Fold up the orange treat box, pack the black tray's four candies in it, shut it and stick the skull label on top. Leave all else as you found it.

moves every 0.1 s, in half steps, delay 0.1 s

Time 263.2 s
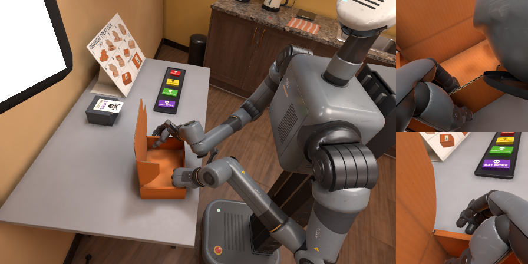C546 R481686412436574478497526596061t517504624i527582624m506581624r485577622e584663446 L511695371508595532600494493000t517462623i524448623m506450623r487452620e601660297

R520432523470488470500t500488499i501513501m500513501r498517500e492498501
R520426533472484468500t500494499m500508500r499512500e481496498
R520428546470480470500t500499500e479494504
R516434558467478474500t500503501e475488529
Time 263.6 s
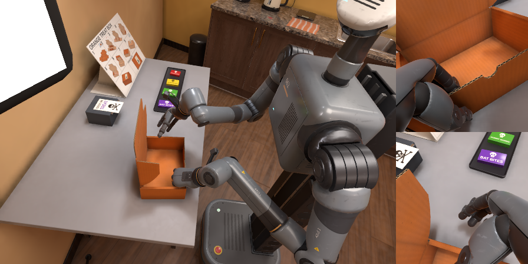C546 R486670417456577454497550587089t517491623i528596625m506595625r483595622e582662447 L511695371508595532600494493000t517462623i524448623m506450623r487452620e601660297

R510438566465476480500t500504501e474486540
R503440568464474485500t500505500e473474570
R492450557463482482500t500505500e468456597
R479458544464490477500e461444593
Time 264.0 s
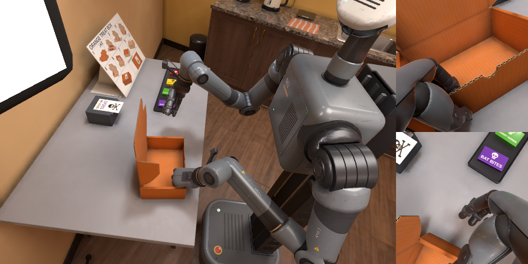C546 R490656430477565428491572569084t517496624i528596625m506596624r483596622e576656462 L511695371508595532600494493000t517462623i524448623m506450623r487452620e601660297

R464468527468500470500t500501500e449442572
R455478513470508464500e440440552
R451484508471510462500e439442536
R450484506472512461500e440444525
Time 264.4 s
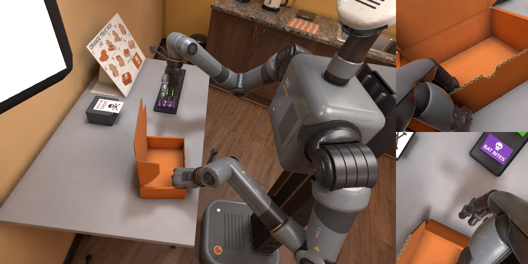C546 R483649434489549414511587548082t517497624i528596625m506596624r483596622e564644474 L511695371508595532600494493000t517462623i524449623m506450623r487452620e601660297

R450484506472512461500e442444516
R450486506472512461500e444444510
R454488505473510464500e449446504
R458488503474510468500e454450500
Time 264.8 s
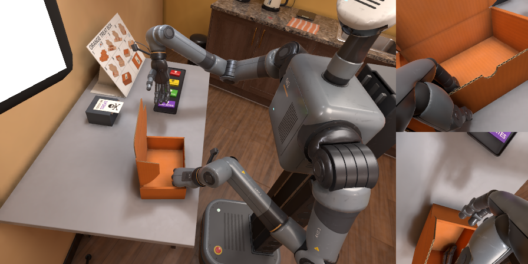C546 R473645435493532405541587527082t517497624i528596625m506596624r483596622e551631476 L511695371508595532600494493000t517462623i524448623m506450623r487452620e601660297

R468492503481508475500e466462499
R478496503489506484500e478476498
R489498501496502492500e490486500
R494500501e497494500
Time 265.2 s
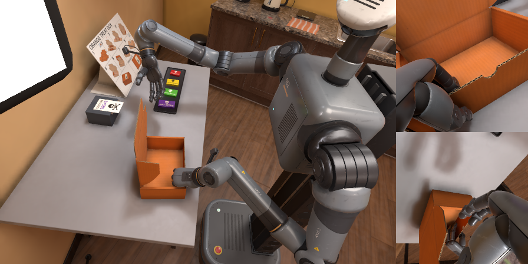C546 R467642436493521402556582513082t517497624i528596625m506596624r483596622e546625476 L511695371508595532600494493000t517462623i524449623m506450623r487452620e601660297

Re500500500
hold
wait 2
R496504499
hold
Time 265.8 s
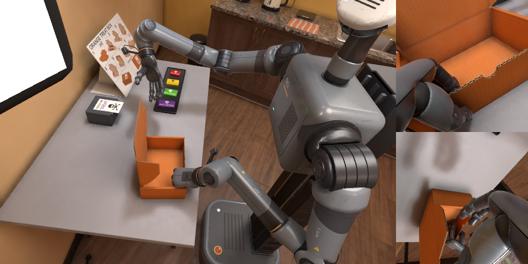C546 R467642436493521402556582514082t517497624i528596625m506596624r483596622e546625476 L511695371508595532600494493000t517462623i524449623m506450623r487452620e601660297

hold
hold
R496502489500500497500
R497502475e497496500
R498502453500498497500e498490506
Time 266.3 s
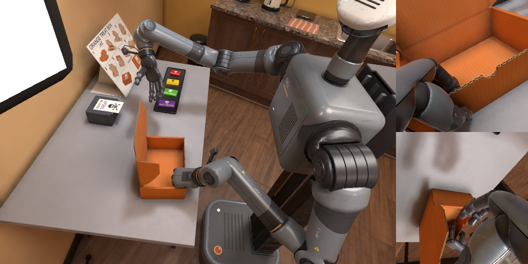C546 R467642434493521402557581513082t517497624i528596625m506596624r483596622e545625475 L511695371508595532600494493000t517462623i524449623m506450623r487452620e601660297

R501502440500498497500e494486508
R501502433500498497500e495482509
R502502428e494480508
R502502428e493484502
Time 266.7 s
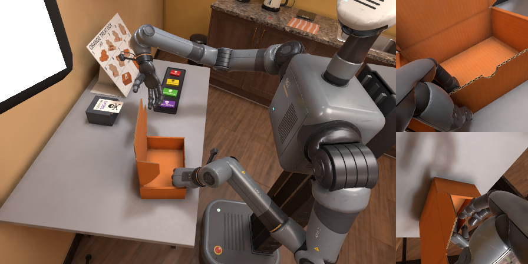C546 R468642418495521402558580514082t517497624i528596625m506596624r483596622e544621477 L511695371508595532600494493000t517462623i524449623m506450623r487452620e601660297

R502504428e492498491
R503502431
R501502437
R499502456
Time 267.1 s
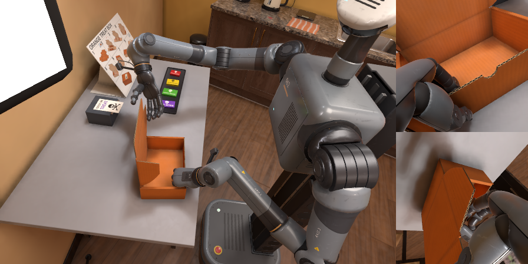C546 R469642405495521402558580514082t517497624i528596625m506596624r483596622e542621474 L511695371508595532600494493000t517462623i524448623m506450623r487452620e601660297

R499502472
R497502488
hold
R497502500
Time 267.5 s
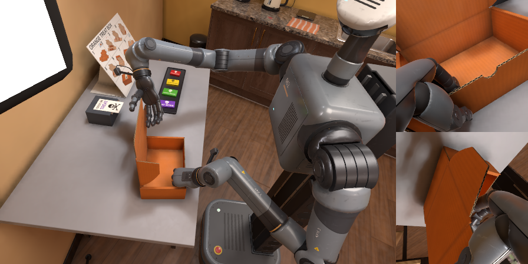C546 R470643399495521402558580514082t517497624i528596625m506596624r483596622e541622473 L511695371508595532600494493000t517462623i524449623m506450623r487452620e601660297

hold
R497502500500500500500t500503500i500499500m500497500r500499500
R497504500499498507500t500505500i500497500m500495500r500497500
R500502500501498516500i500497500m500495500
R504502501502496527500t500504500i500497500r500496500
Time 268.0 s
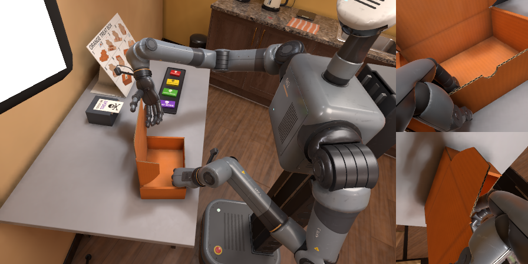C546 R470642399494521402550585515074t517502624i528593625m506591624r483593621e543623474 L511695371508595532600494493000t517462623i524449623m506450623r487452620e601660297

R506502502502494534500i500497500m500498500r500497500
R506502502502494537500i500497500
R506502502502494537500t500503500i500501500
R507502501503494535500t500509500i500498500m500497500
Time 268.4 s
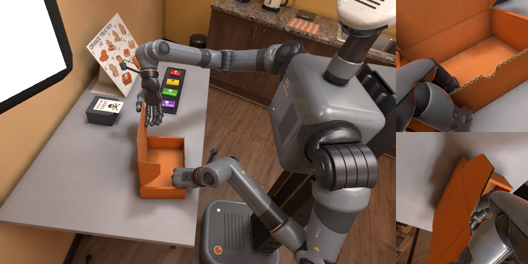C546 R472643400494521402527594518071t518504624i528592625m506590624r483591621e549625479 L511695371508595532600494493000t517462623i524448623m506450623r487452620e601660297

R507504501503496535500t500514500i500494500m500496500
R509506502502496537500t499510500
R509506502502496540500t498504500m500499500
R509508502504496541500t498500500m500501500
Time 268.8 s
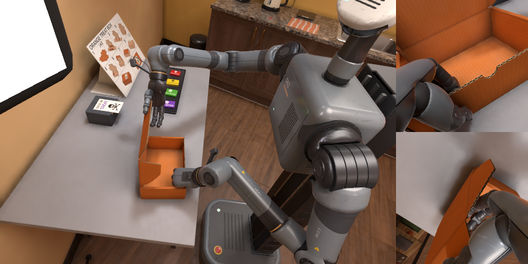C546 R476643400492520402501598520061t520511624i528590625m506587624r483591621e557628484 L511695371508595532600494493000t517462623i524448623m506450623r487452620e601660297

R506508502505498539500t497498500i500497500m500502500
R503508502504498534500t496501500m500498500r501491500
R500506503502500527500t495501500
R496504502502500517500i500501500
